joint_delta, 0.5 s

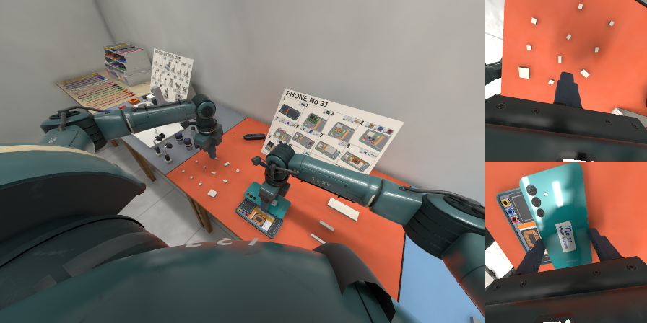R joints 70 -2 -94 77 -109 82 -1, 406 91 47, 0 0 -100, 99 -14 0, 77. L joints 59 64 -68 98 77 -86 -60, 449 361 101, 0 -1 -100, 100 -2 0, 0. Torso joints 391. Base. Head 28 47. Camera 99 38 559, 60 32 -73, 47 -88 0

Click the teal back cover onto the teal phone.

R487472491470492490502498 L500500500500500500500501 B500500500
